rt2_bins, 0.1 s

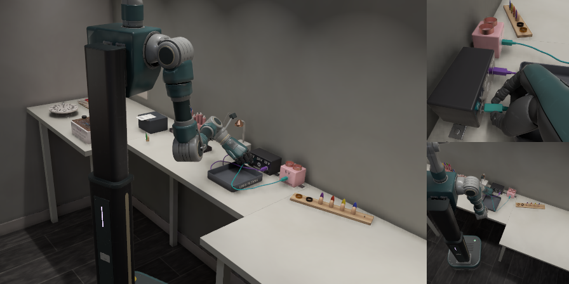R 454 -297 39, 53 -28 -80, -45 -89 1, 0, tips 10 36 123, 17 59 126, 6 45 63, -10 43 56, -22 42 51. Base. Camera -1117 -941 823, 82 43 -38, 48 -88 4

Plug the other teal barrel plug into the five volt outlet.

0 128 128 128 128 128 128 255 126 126 129 128 131 129 128 128 128 128 128 128 127 129 127 128 128 128
